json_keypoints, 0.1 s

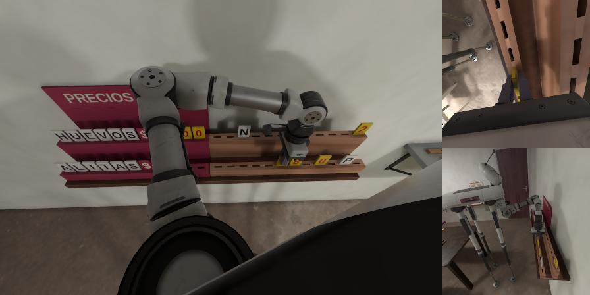R 454 -356 938, -1 0 -100, 93 -37 -1, 12. Base. Head -23 52. Camera 239 -29 1426, 56 -24 -79, -39 -92 0
{"arm": {"points": [454.8, -355.6, 1057.5, 438.8, -349.9, 937.7, 468.4, -361.5, 937.4]}, "base": [0.0, 0.0, 0.000], "head": [-0.400, 0.911]}

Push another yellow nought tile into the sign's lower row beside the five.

{"arm": {"points": [454.8, -355.6, 1057.6, 444.2, -352.0, 937.7, 462.9, -359.3, 937.5]}, "base": [-0.1, -0.1, 0.000], "head": [-0.398, 0.911]}
